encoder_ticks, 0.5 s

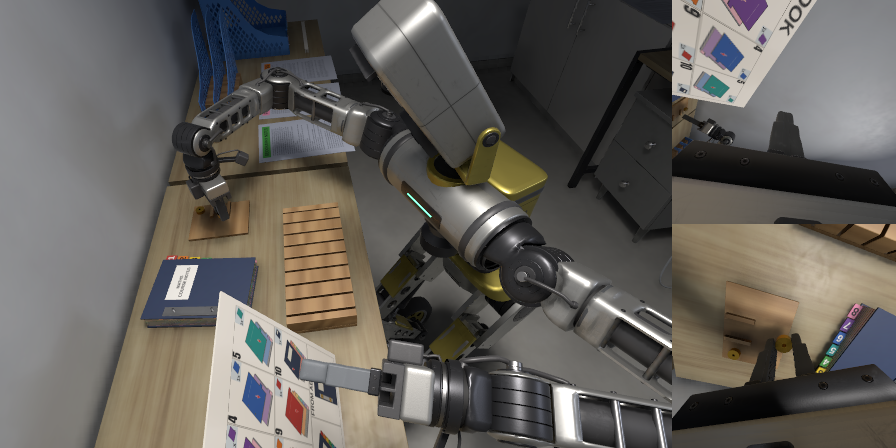R joints 107 64 -98 100 -81 96 -151, 435 -328 79, -1 0 -100, -13 99 0, 22. L joints 34 102 -16 132 -55 6 -80, 433 224 318, 78 -63 2, 25 34 90, 0. Torso joints 242. Base. Camera 470 391 728, -29 -61 -74, -88 47 -5
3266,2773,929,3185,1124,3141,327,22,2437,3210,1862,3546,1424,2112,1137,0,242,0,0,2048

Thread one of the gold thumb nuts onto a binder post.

3253,2493,931,2937,1154,3126,366,0,2434,3210,1867,3544,1424,2114,1138,0,241,0,0,2048
